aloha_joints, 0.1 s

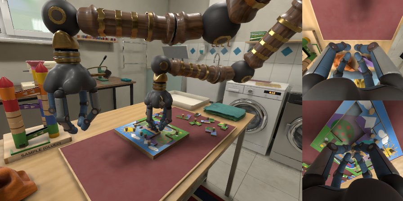R joints 43 35 -88 98 36 -98 59, 569 -87 64, 1 0 -100, 99 -15 1, 21, tips 0 -20 179, 20 0 179, 0 21 179, -20 0 179. L joints -50 63 93 97 -63 -91 -16, 657 246 181, 0 0 -100, -84 -54 0, 22, tips 0 20 179, 21 0 179, 0 -21 179, -21 0 179. Torso joints 480. Camera 261 460 388, 51 -80 -30, -84 -54 3
[-0.868, 1.092, 1.628, 1.691, -1.095, -1.584, -0.271, 0.11, 0.000, 0.020, 0.179, 0.021, 0.000, 0.179, 0.000, -0.021, 0.179, -0.021, 0.000, 0.179, 0.752, 0.614, -1.537, 1.717, 0.624, -1.715, 1.029, 0.11, 0.000, -0.020, 0.179, 0.020, 0.000, 0.179, 0.000, 0.021, 0.179, -0.020, 0.000, 0.179, 0.480]

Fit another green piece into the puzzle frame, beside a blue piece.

[-0.869, 1.092, 1.628, 1.692, -1.095, -1.585, -0.271, 0.11, 0.000, 0.020, 0.178, 0.021, 0.000, 0.179, 0.000, -0.021, 0.179, -0.021, 0.000, 0.179, 0.806, 0.626, -1.575, 1.781, 0.637, -1.749, 0.976, 0.11, 0.000, -0.021, 0.179, 0.020, 0.000, 0.179, 0.000, 0.021, 0.179, -0.020, 0.000, 0.179, 0.480]
